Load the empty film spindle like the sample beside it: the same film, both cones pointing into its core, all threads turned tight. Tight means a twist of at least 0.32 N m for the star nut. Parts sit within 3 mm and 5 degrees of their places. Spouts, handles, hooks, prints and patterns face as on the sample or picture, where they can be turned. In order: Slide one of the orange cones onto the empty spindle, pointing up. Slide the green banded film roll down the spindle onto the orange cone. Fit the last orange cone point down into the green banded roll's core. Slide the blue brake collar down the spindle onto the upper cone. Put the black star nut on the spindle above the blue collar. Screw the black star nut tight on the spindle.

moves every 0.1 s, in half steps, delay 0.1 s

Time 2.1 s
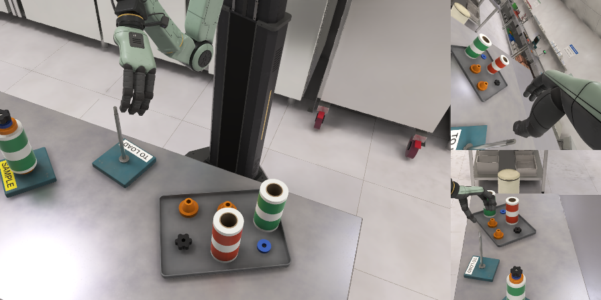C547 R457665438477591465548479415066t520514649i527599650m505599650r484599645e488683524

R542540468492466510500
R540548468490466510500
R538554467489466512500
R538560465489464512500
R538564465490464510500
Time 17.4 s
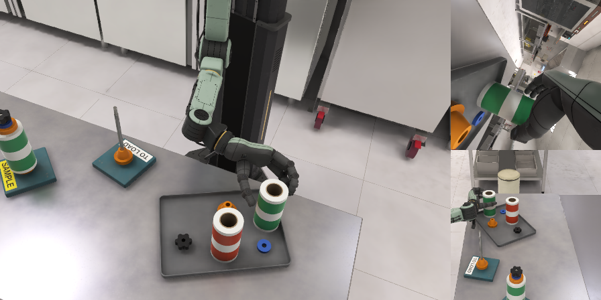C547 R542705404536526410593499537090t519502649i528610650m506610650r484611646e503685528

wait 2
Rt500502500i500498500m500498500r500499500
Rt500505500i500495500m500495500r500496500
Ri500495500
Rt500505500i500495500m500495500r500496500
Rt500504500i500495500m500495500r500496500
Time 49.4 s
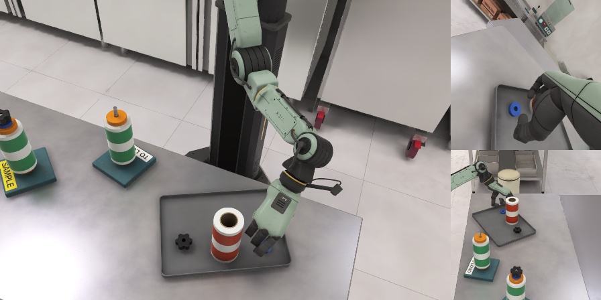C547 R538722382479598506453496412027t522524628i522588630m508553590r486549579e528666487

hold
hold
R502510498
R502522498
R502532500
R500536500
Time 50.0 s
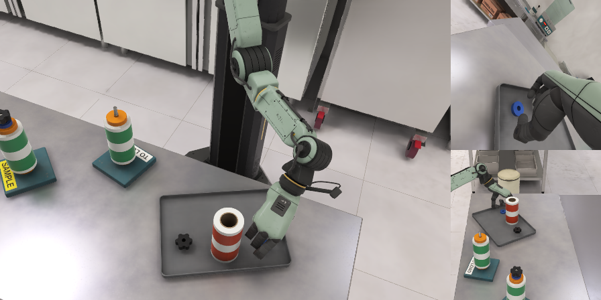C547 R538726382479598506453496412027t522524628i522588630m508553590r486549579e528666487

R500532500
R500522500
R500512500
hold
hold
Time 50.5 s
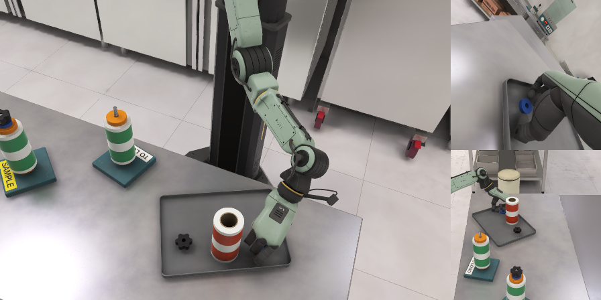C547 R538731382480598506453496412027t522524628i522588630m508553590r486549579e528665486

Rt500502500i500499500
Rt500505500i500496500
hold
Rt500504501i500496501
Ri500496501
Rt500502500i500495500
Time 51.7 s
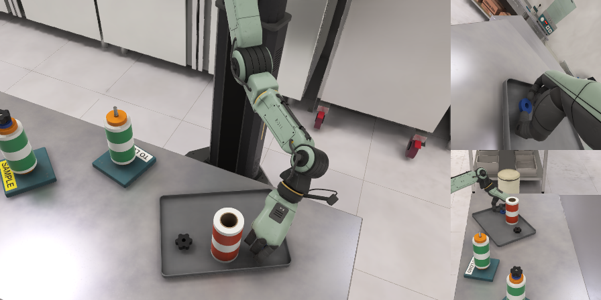C547 R538731382480598506453496412017t523530628i523580630m508553586r486549576e528665486

R500478500m500500496r500500497
R500466500m500500496r500501497
R500458500m500500496r500501497
R500464500
R500476500i500496498m500501497r500501497
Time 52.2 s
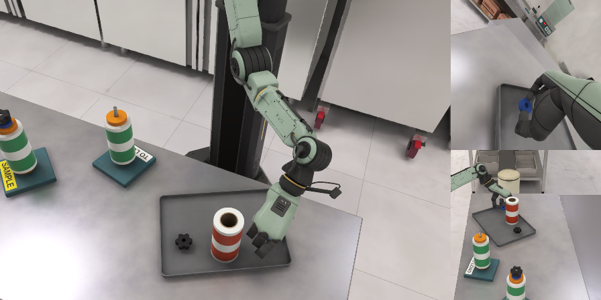C547 R538723382480598506453495412016t523531629i523580631m508553580r486550571e528666487

R500488500
R500496500
hold
hold
R500496500
R500482500e500482500
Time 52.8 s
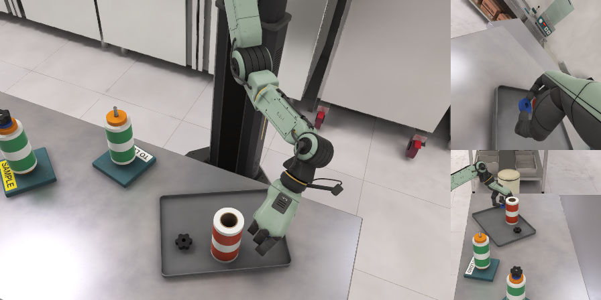C547 R538721382479598506453496412017t523531629i523580631m508554578r486551569e528666487

R500464500e500464500
R500454500e500456500
R500450502e500458500
R500452500e500458500
R500460500e500458500
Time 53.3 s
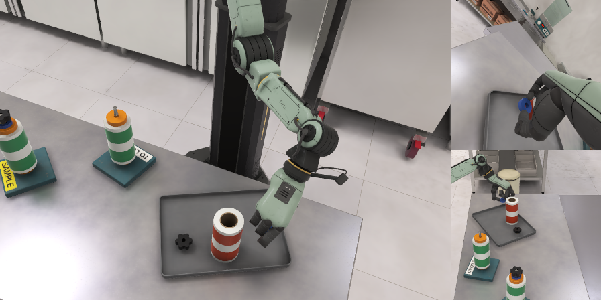C547 R538709382480598506453495412017t523531629i523580631m508554578r486551569e528655487

R500476500e500462500
hold
hold
hold
hold
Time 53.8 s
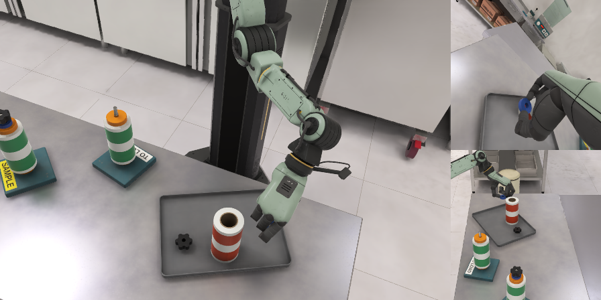C547 R538706382479598506453496412017t523531629i523580631m508554578r486551569e528650487

hold
R496488507500498500500
R490476516500496500500
R477464530500494500500
R464452541500492500500
R449448548500488500500
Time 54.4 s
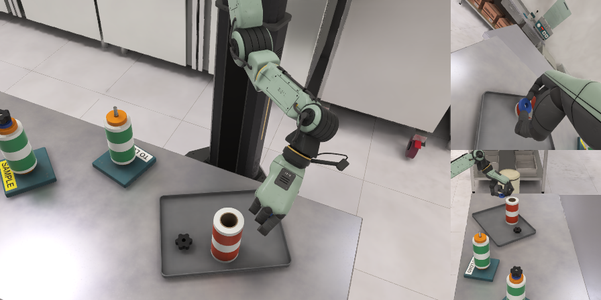C547 R535700386479598505456495410017t523531629i523580631m508554578r486551569e524656494

R436450552502488498500
R425456553502488498500
R417462554502488498500
R411468552502488498500
R409470552502490500500
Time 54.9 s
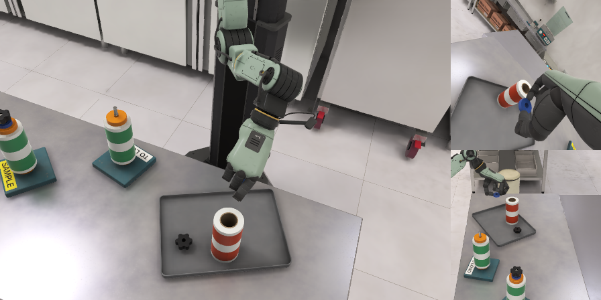C547 R516688400481598503467496406017t523531629i523580631m508554578r486551569e513664508

R409474552502490500500
R409476552502488498500t499502499
R409478552502488498500
R409478552502490500500
R411476550502490500500
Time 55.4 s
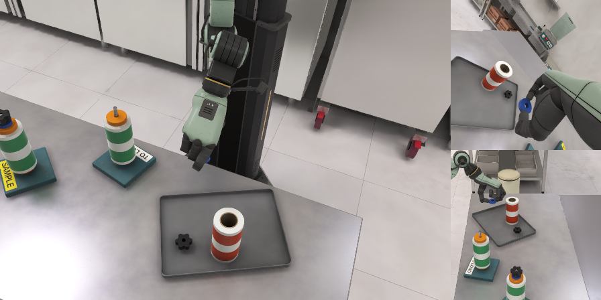C547 R491681415482598501478497403017t522531629i523580631m508554578r486551569e504668520

R411476552502490500500
R411476554502490500500
R411476554500490500500
R411478554500490500500
R412480555500490500500
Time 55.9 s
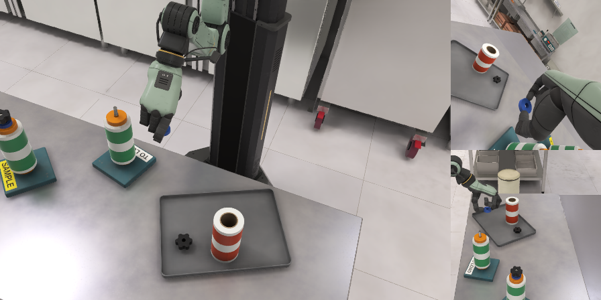C547 R467674429482598499488497401017t522531629i523580631m508554578r486551569e498669526

R413482553500490500500
R415488553502490500500
R423496545502492500500
R435504535500494500500
R454506525500496502500
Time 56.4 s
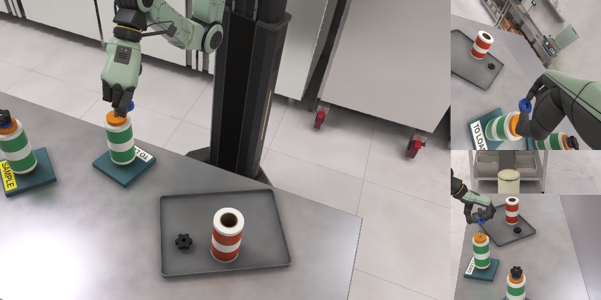C547 R444671443483599497497497400017t522531629i523580631m508554578r486551569e491668527

R472506514502496502500
R486504507
hold
R500500500
hold
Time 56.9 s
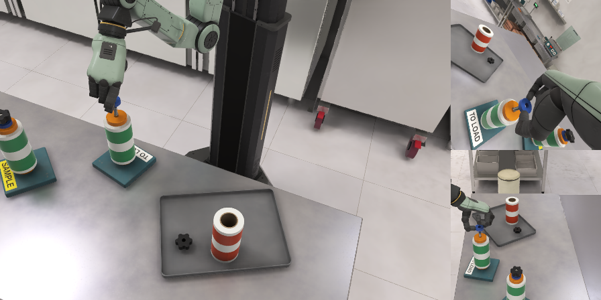C547 R439672446482598497500497400017t522531629i523580631m508554578r486551569e490668528

hold
R502506498
R503512497
R501516496
R500516498
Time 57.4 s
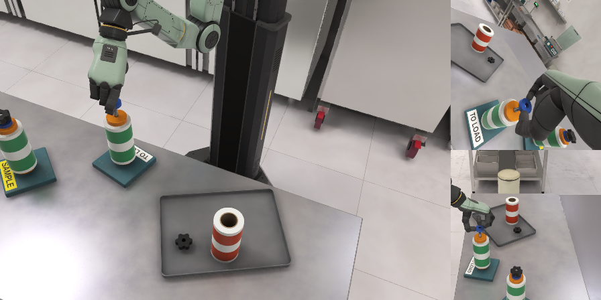C547 R439674446482598497499497400017t522531629i523580631m508554578r486551569e491669528

R500518500
R500518500
R502524500
R502532500
R500528498
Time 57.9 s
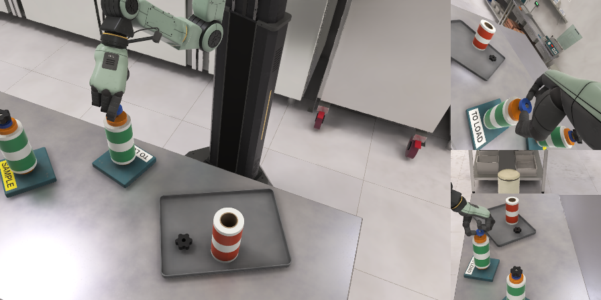C547 R439681446482598497500497400017t522531629i523580630m508554578r486551569e494669531

R500520500
R500510500
hold
hold
hold
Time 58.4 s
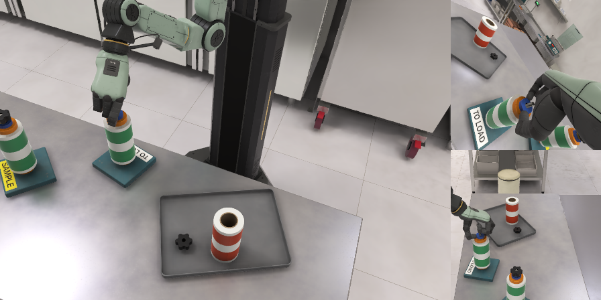C547 R439683446482598497500497400017t522531629i523580630m508554578r486551569e495669532

Rt500501499i501498499
Rt499500500i500499500
Rt500499500i500501500
Rt500499500
Rt500499500i500501500
Rt500498500i500502500
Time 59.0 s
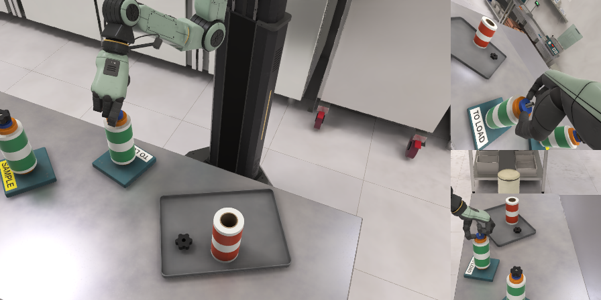C547 R439683446482598497500497400019t522530629i523581630m508554578r486551569e495669532

Rt500495500i499505500m500500501r500500501
Rt500494500i499506500m500499505r500499505
Rm500499508r500499506
Rt500499500m500499508r500499506
R500496500m500500506r500499505
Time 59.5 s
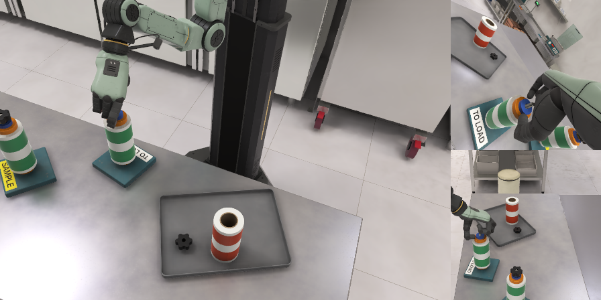C547 R439683445482598497500497400028t522523629i522588631m508552585r486549575e495669532

R500490500r500499504
R500476500t500501500m500500502
R500462500
R500454500
R500456500
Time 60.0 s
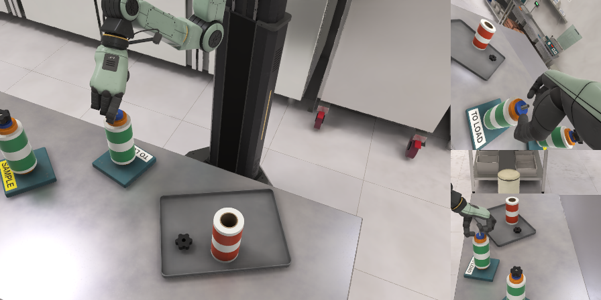C547 R439677446482598497500497400026t522525629i522588631m508552589r486548579e492669529

R500464500
R500476500
R500486500
R500494500
hold
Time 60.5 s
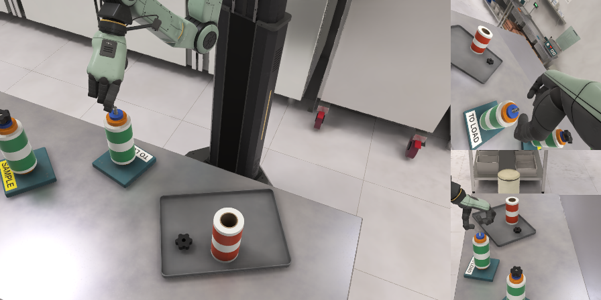C547 R439670446482598497500497400026t522525629i522588631m508552589r486548579e489668526

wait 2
Rt501498504i499504506
Rt501489515i498515516
Rt501475519i498528518
Rt498468513i499530510
Rt497475504
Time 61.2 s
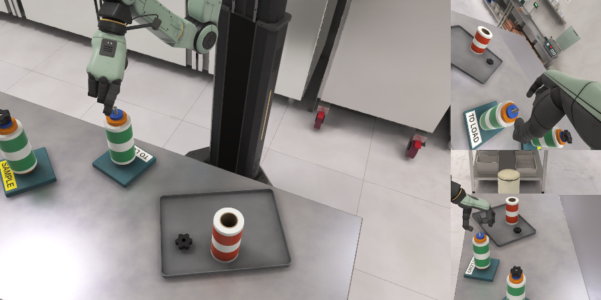C547 R439670446482598497500497400057t523506647i519612649m508552589r486548579e489668526

Ri500508499
Rt499496499
hold
R502500500t500505501i500498501
R512498503t500509501i500496501
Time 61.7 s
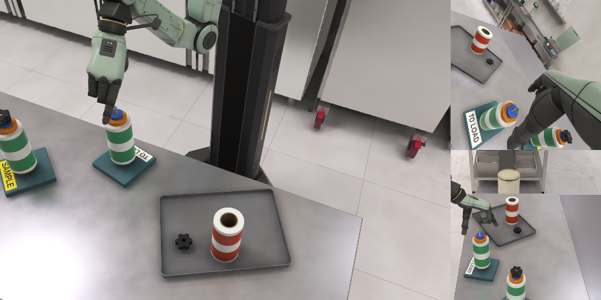C547 R439670446482598497500497400081t520488648i520624649m508552589r486548579e489668526

R524500501t500511501i500493501
R543508491502500500500t500510500i500491501
R556518475504498501500t500510500i500490500
R559530453502498502500t500510500i500490500
R556544438502496502500t500511500i500490500
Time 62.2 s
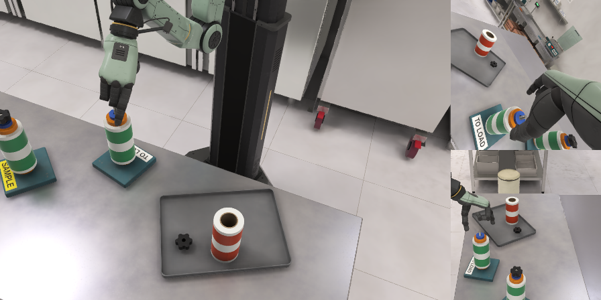C547 R449672442481598499500499400058t520504649i520610650m508552589r486548579e494669528

R552550431t500511500i500490500
R547552426500498502500t500510500i500489500
R545552426498498502500t500509500i500490500
R545552426498496502500t500498500i500499500
R545552426499496504500t500503499i500496499m500500498r500500499
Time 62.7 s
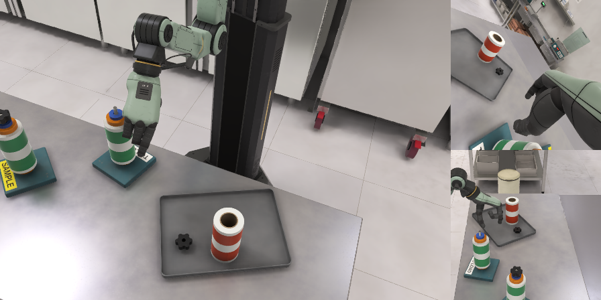C547 R463686423480598500503500400035t520519649i520594650m508552589r486548579e497668523

R545552426t500499500i500498500m500500501r500500501
R545554426498498502500t500504500i500495500m500500501
R545552426498496502500t500501500i500498500m500500501r500500501
R544552428497496503500t500506499i500494499m500500497r500500497
R546552428t500502500i500499500m500501500r501500500
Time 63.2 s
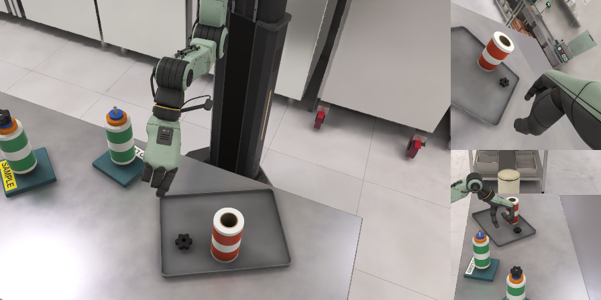C547 R475700403477597500505501400032t520521649i520591650m508552590r486548580e499666513

R546552428498498502500t500502500i500497500m500501500r501500500
R543548432498496502500t500499500i500501500m500500502
R535542442498496502500r500500501
R529534453498498502500
R519522469
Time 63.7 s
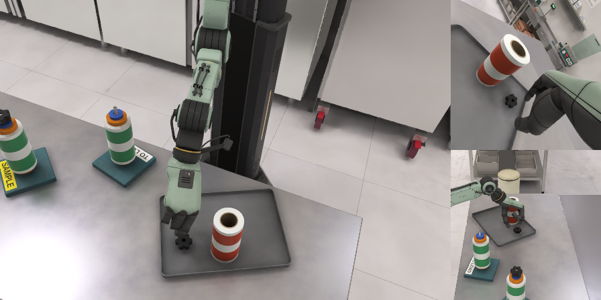C547 R486714385475597499508501400029t520522648i520589650m508552590r487548580e501661500

R512512480
hold
hold
R498500500
hold
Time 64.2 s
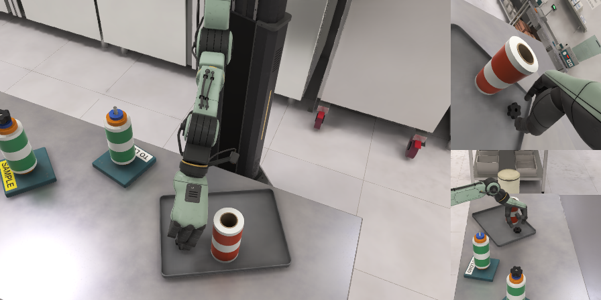C547 R489716381474597498508500400030t520522648i520589650m508552590r487548580e502660498

hold
hold
R500510500
R500520500500498502500
R500530500
R500536500
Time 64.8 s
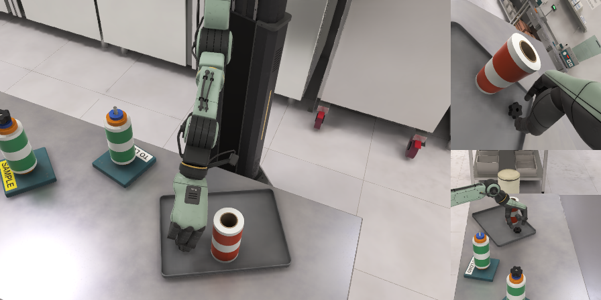C547 R489719381474596498509500400030t520522648i520589650m508552590r487548580e502660498

R500530500
R500520500498500500500
R500510502
R500504502
hold
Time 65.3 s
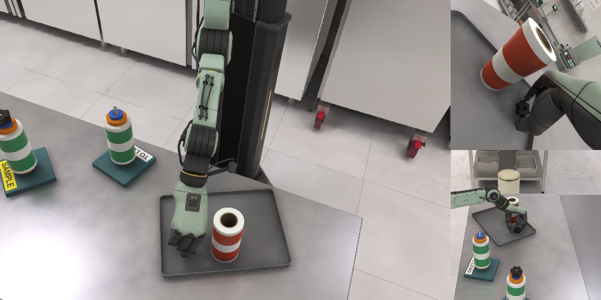C547 R488725381474596497509500400030t520522648i520589650m508552590r487548580e502660498

hold
Rt500503500i500498500
Rt500505500i500496500
hold
Rt500504500i500497500
Rt500503500i500497500
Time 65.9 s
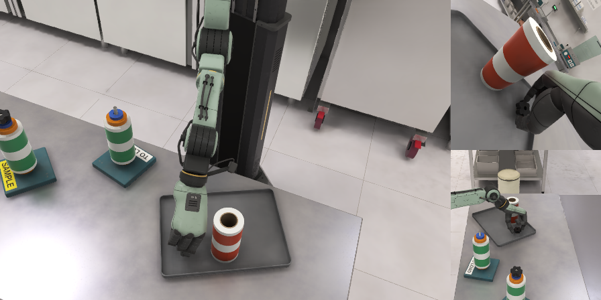C547 R489725381474596497509499400022t520528648i520585650m508552590r487548580e502660498

Ri500497500
Rt500503500i500497500
Rt499503500i500497500
Rt499503500i500496500
Rt499499500i499501500
Rt501508498i501492498m500500498r500500498
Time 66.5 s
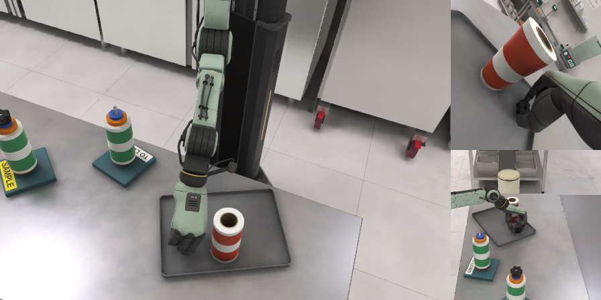C547 R489725381474596497509499400018t519530649i520583650m508552590r487548580e502660498

Rt502518496i502483496m500499496r500500496
Rt502525493i503476493
Rt502523493i503478493m500500496r500500496
R500494500t502524493i504477493m500500496r500500497
R500486500m500500496r500500497
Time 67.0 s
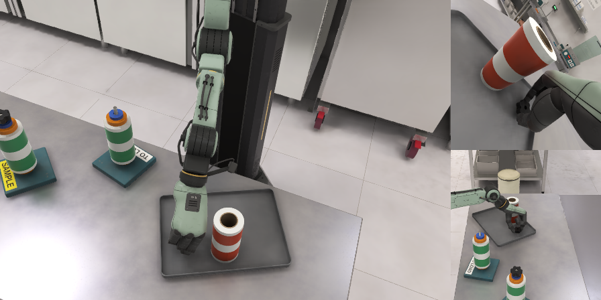C547 R489725381474596497509499400014t520533648i520580649m508552584r487548574e502660498

R500476500m500500496r500500497
R500464500
R500464500m500500496r500501497
R500474500
R500486500m500501497r500501497
